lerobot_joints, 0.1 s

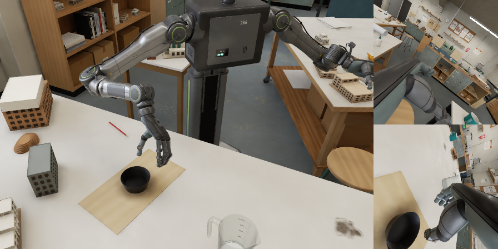R joints -1 65 127 -133 67 158, 516 -511 151, 31 -46 -83, 70 70 -12, 80, tips 18 7 148, 25 104 149, 5 105 149, -15 105 145, -33 107 129. L joints 6 54 140 -3 -89 134, 577 508 326, 93 -10 -35, -12 -99 -3, 114, tips 18 13 147, 25 -124 148, 5 -124 149, -15 -125 145, -33 -123 122. Torso joints 753. Camera 1328 -677 941, -74 28 -61, 34 94 2
{"right_j1.pos": -1.3, "right_j2.pos": 65.0, "right_j3.pos": 127.3, "right_j4.pos": -132.5, "right_j5.pos": 66.5, "right_j6.pos": 158.0, "right_grip.pos": 70, "right_thumb_x.pos": 17.5, "right_thumb_y.pos": 6.5, "right_thumb_z.pos": 147.8, "right_index_x.pos": 25.2, "right_index_y.pos": 104.3, "right_index_z.pos": 148.9, "right_middle_x.pos": 4.6, "right_middle_y.pos": 104.7, "right_middle_z.pos": 149.0, "right_ring_x.pos": -14.8, "right_ring_y.pos": 105.0, "right_ring_z.pos": 144.7, "right_little_x.pos": -32.7, "right_little_y.pos": 107.2, "right_little_z.pos": 129.4, "left_j1.pos": 5.6, "left_j2.pos": 54.3, "left_j3.pos": 140.2, "left_j4.pos": -2.6, "left_j5.pos": -89.3, "left_j6.pos": 134.3, "left_grip.pos": 100, "left_thumb_x.pos": 17.9, "left_thumb_y.pos": 12.6, "left_thumb_z.pos": 147.0, "left_index_x.pos": 25.1, "left_index_y.pos": -124.1, "left_index_z.pos": 148.4, "left_middle_x.pos": 4.8, "left_middle_y.pos": -124.5, "left_middle_z.pos": 149.1, "left_ring_x.pos": -14.9, "left_ring_y.pos": -125.3, "left_ring_z.pos": 144.7, "left_little_x.pos": -33.4, "left_little_y.pos": -123.0, "left_little_z.pos": 122.4, "t1.pos": 752.7}

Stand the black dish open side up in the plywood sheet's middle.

{"right_j1.pos": -1.3, "right_j2.pos": 64.9, "right_j3.pos": 127.1, "right_j4.pos": -132.5, "right_j5.pos": 66.6, "right_j6.pos": 157.8, "right_grip.pos": 70, "right_thumb_x.pos": 17.6, "right_thumb_y.pos": 6.1, "right_thumb_z.pos": 147.7, "right_index_x.pos": 25.2, "right_index_y.pos": 104.6, "right_index_z.pos": 148.9, "right_middle_x.pos": 4.7, "right_middle_y.pos": 104.9, "right_middle_z.pos": 149.0, "right_ring_x.pos": -14.7, "right_ring_y.pos": 105.2, "right_ring_z.pos": 144.7, "right_little_x.pos": -32.6, "right_little_y.pos": 107.2, "right_little_z.pos": 129.4, "left_j1.pos": 5.6, "left_j2.pos": 54.3, "left_j3.pos": 140.2, "left_j4.pos": -2.6, "left_j5.pos": -89.3, "left_j6.pos": 134.3, "left_grip.pos": 100, "left_thumb_x.pos": 17.9, "left_thumb_y.pos": 12.6, "left_thumb_z.pos": 147.0, "left_index_x.pos": 25.1, "left_index_y.pos": -124.1, "left_index_z.pos": 148.4, "left_middle_x.pos": 4.8, "left_middle_y.pos": -124.5, "left_middle_z.pos": 149.1, "left_ring_x.pos": -14.9, "left_ring_y.pos": -125.3, "left_ring_z.pos": 144.7, "left_little_x.pos": -33.4, "left_little_y.pos": -122.9, "left_little_z.pos": 122.4, "t1.pos": 752.7}
